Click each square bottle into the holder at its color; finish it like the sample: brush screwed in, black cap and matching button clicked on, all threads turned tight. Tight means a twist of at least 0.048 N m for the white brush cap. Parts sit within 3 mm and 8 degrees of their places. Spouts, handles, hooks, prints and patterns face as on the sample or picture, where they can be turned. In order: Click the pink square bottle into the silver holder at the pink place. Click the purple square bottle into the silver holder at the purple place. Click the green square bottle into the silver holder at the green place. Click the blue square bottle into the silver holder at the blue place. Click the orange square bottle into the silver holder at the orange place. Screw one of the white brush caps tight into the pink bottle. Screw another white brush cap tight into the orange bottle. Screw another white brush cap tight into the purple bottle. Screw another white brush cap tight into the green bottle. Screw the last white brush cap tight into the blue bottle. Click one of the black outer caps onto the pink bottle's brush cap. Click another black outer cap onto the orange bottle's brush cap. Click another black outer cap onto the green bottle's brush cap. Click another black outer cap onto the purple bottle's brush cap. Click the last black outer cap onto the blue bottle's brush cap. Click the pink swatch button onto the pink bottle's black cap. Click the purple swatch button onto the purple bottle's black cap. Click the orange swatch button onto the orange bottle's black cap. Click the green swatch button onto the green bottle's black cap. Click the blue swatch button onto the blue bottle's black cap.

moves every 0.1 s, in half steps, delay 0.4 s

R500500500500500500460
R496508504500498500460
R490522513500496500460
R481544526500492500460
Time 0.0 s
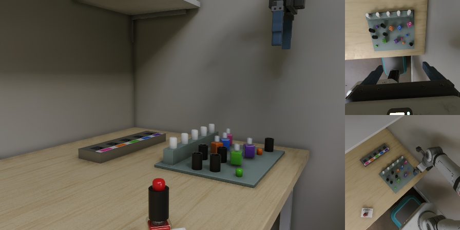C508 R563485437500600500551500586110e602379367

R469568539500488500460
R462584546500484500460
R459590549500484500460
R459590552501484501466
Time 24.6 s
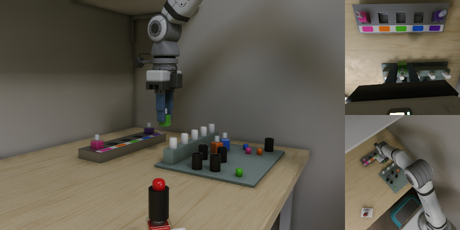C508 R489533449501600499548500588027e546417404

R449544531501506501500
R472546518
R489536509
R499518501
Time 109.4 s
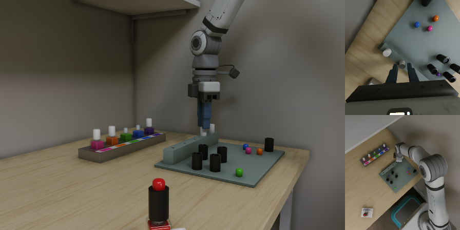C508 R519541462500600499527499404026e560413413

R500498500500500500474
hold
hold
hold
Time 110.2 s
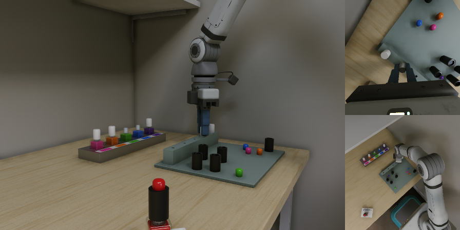C508 R519545462501600499527499404018e558416415

R500484500
R500466500
R501452499
R497448497
R477464501500490500500
R455482501500480500500
R434492503500472500500
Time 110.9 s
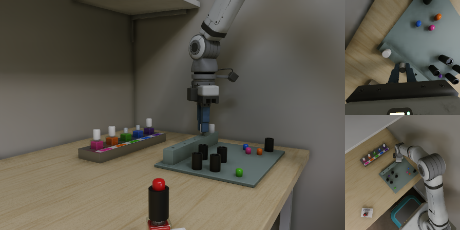C508 R519542462501600499527499404017e559414414

R419494504500466500500
R414494504500462500500
R414494504500462500500
R414494504500462500500
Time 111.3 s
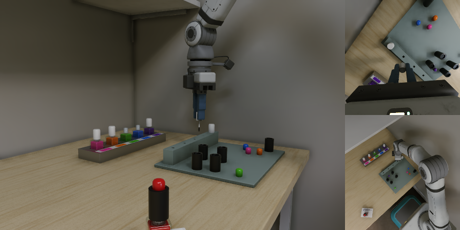C508 R514534462501600499533499406017e559412411

R414492504501462501500
R414494504500462503500
R415494502499462501500
R417494504500464500500
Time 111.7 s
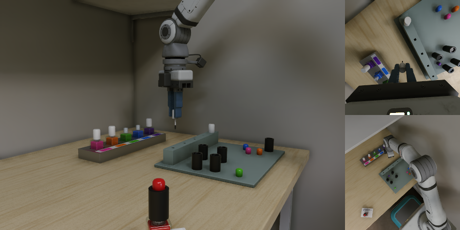C508 R499533463501600499554498416017e550419411

R418494505500466500500
R434494503500472500500
R455496501501474501500
R477498501500460503500
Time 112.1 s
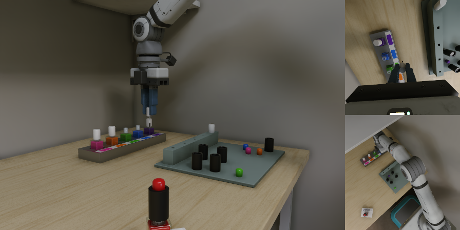C508 R480532464501600499576499435017e541430411

R493498502499438501500
R501500501500416500500
R503500500500398500500
R501498499500390500500
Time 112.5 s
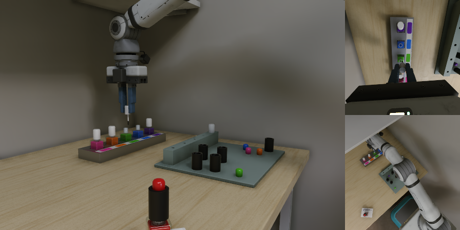C508 R464531465502600500590498457017e534443411

R500500500500390500500
R500500500500390500500
R500500500500388500500
R500498500500388500500
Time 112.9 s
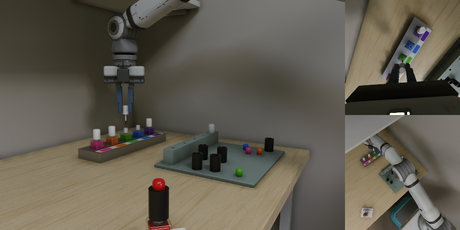C508 R463531465501600500599499515017e533443412

R500498500500388500500
R500498500500388500500
R500500500500388500500
R500500500500388500500
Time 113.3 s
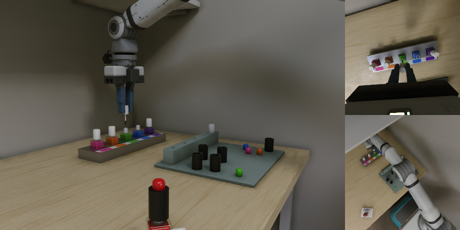C508 R463531465501600500565499576017e533443411

R500500500500388500500
R503498500500388500500
R503500500500388500500
R500500500500388500500
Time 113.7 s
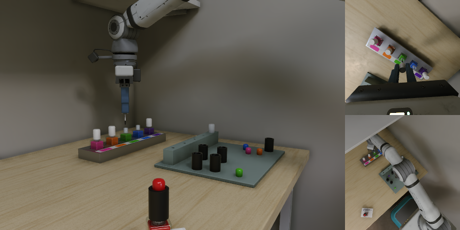C508 R463531465500600500477500597017e533443411

R500500500499392499500
R500498500499406499500
R500498500499426501500
R501500499499456501500
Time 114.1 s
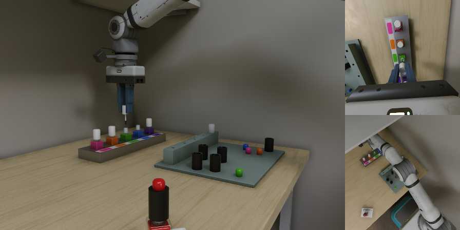C508 R463531465500600500413500549017e534443412

hold
R500500500
hold
R500500500
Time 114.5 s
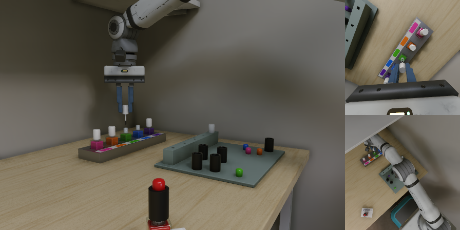C508 R463530465501600499401501487017e533443412

R499508501501500499500
R499520501
R499534501
R499540501501500501500
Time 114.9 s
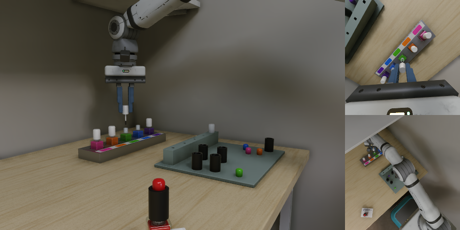C508 R463531465501600499403500475017e533444412

R500536500
R501524499
R500512500
R500506500
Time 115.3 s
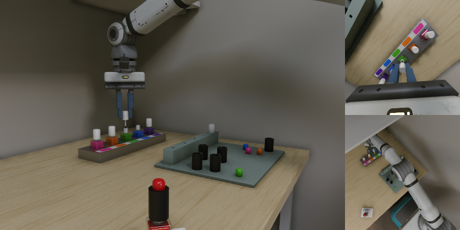C508 R462536465501600499403501475017e532446412

R500504500
hold
R501502499
R500504500
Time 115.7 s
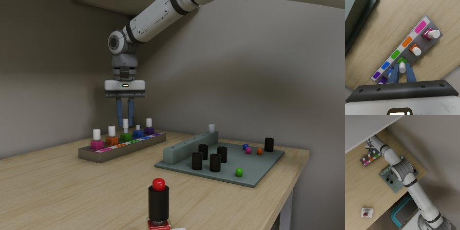C508 R462541465501600500403501475017e532449413

hold
hold
R500500500
R503498500
hold
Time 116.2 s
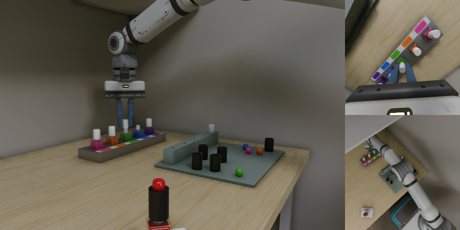C508 R462541465501600500403501475017e532449413

hold
R500500500
R499502501
R500502500
R500502500
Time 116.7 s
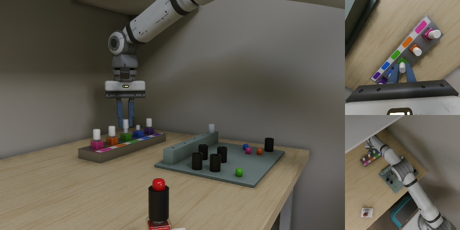C508 R463541465501600500403501475017e532449413

hold
hold
hold
R500510500500500500505
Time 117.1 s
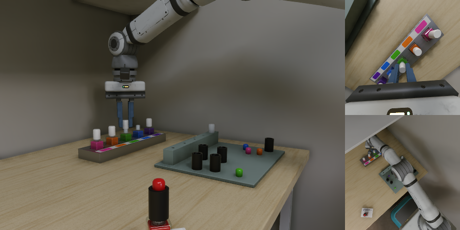C508 R463541465501600500403501475017e532449413

R501516499500506500500
R500512500500538500500
R500506500500576500500
R500506500500600500500
R500506500500608500500
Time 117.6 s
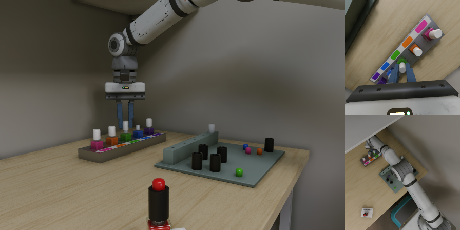C508 R463543465501600500403501475017e532450413

R500506500500612500500
R500506500500614500500
R500506500501614499500
R500506500501612499500
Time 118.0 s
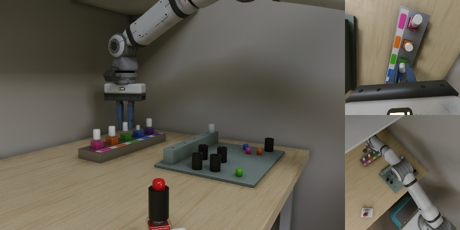C508 R463543465501600500405501531017e531450413

R500506500500612500500
R500506500500614500500
R500506500500614500500
R500506500501612499500
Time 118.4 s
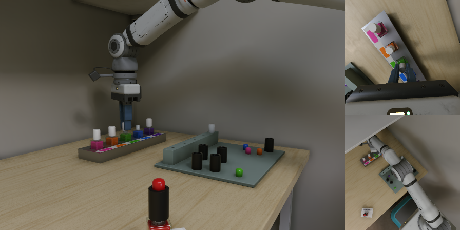C508 R463543465501600500459501591017e531450413

R499506501501612499500
R499506501500614500500
R499506501501614501500
R499506501503614500500
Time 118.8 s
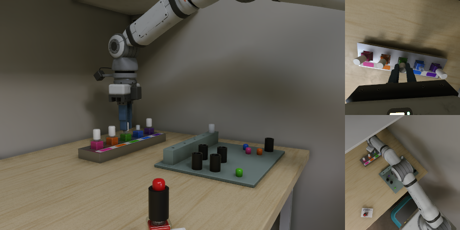C508 R463543465501600499530500596017e531450413

R499506501501614499500
R500506503500612500500
R500506503501612501500
R501506501501614499500
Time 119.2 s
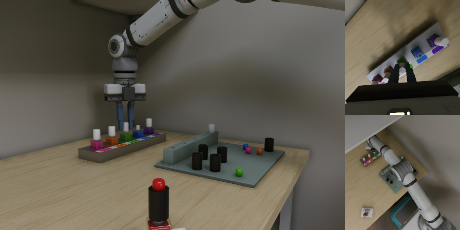C508 R463543465501600499594499533017e531450413

R500506500501614499500
R500506503501614499500
R501506501500612500500
R501506501500612500500
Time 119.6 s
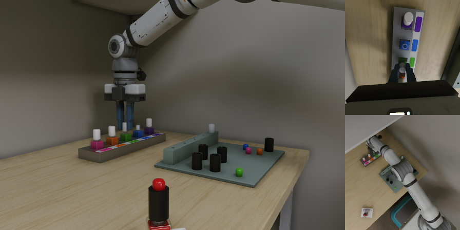C508 R463543465501600499588499453017e531450413

R501506501501606499500
R500506500501594499510
R500504500500558500506
R500504500500522500500
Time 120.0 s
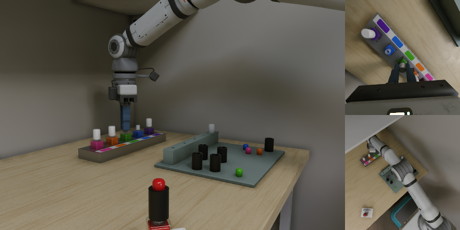C508 R462543465500600499525499403017e531450413

hold
R500500500500494500500
R500498500500466500500
R501498501500434500500
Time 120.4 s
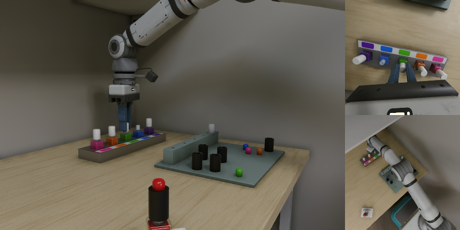C508 R462544465500600499471500404023e531450413

R500496500500408500500
R501496499500394500500
R501498499500390500500
R500498500500388500500
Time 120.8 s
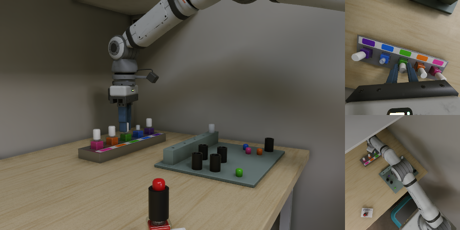C508 R462544465501600500487500401023e531451413

R500498500499388499500
R500500500499388499500
R500500500499388501500
R500498500499388501500
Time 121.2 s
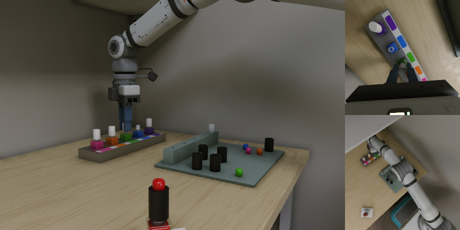C508 R462544465501600500560499420023e531450413

R501498501500388500500
R500500500500388500500
R500500500500388500500
R501500499500388500500
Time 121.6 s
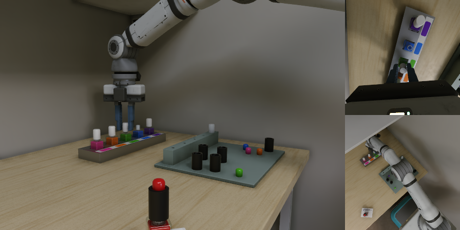C508 R462544465501600499600499491023e531451413

R501498499500388500500
R500498500499390499500
R500500500499390499500
R500502500499388501500
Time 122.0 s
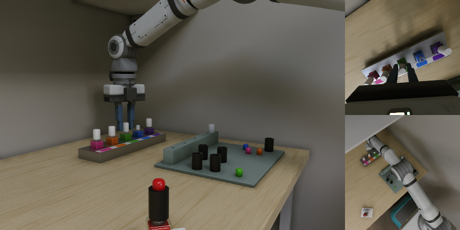C508 R462544465501600500574499567023e531451413

R500498500499388501500
R501498501500388500500
R500500500500388500500
R500500500500388500500
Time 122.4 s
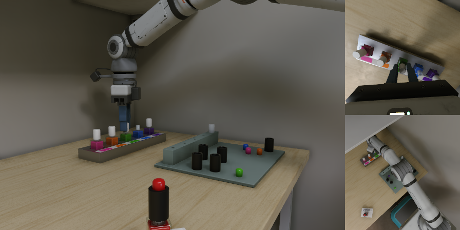C508 R462544465502600499501501600023e531451413

R500498500500388500500
R500498500499388501500
R500500500499388501500
R501500499500390500500
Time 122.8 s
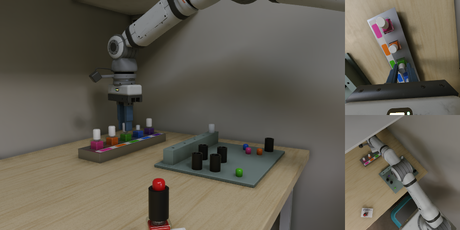C508 R462544465501600499426501568023e531451413

R501500499500400500500
R500498500500416500500
R501500501500450500500
R500500500
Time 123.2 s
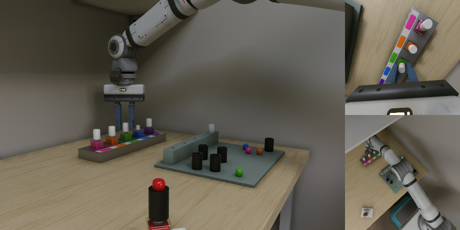C508 R462543465501600499400501502023e531451413

hold
R500500500499500501496
hold
hold
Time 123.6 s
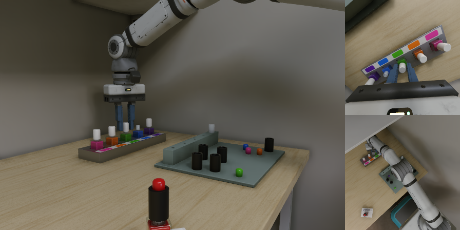C508 R463544465501600500417501445023e531450413

R500498500500500500496
hold
R500498500500500500496
hold
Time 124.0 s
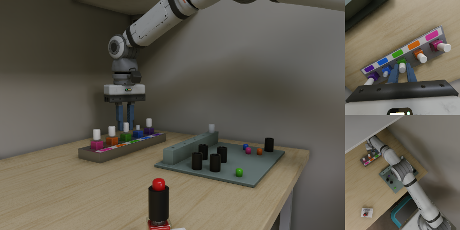C508 R462544465501600499417500444019e531451413

R500498500500502500496
hold
hold
hold
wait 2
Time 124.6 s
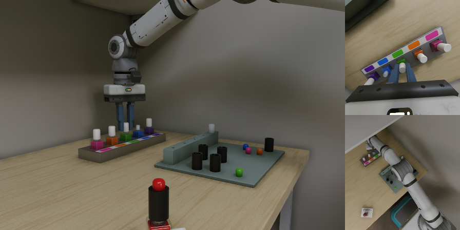C508 R463544465501600499417500445018e531451413

R500496497
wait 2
R499498499500536500500
R499498499501574499500
R499500499501596499500
R499500499500606500500
